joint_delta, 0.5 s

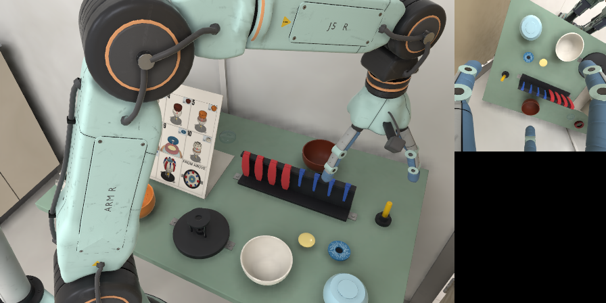R joints 36 10 89 5 74 -127, 384 -265 1159, 0 0 -100, 0 100 0, 142, tips 0 -82 147, 71 41 147, -71 41 147. Torso joints 276. Base. Camera -130 -340 1646, 58 42 -70, 54 -84 -6

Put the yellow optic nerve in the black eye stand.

R483572468499460543474t500516499i485491499m515491499 B500500500
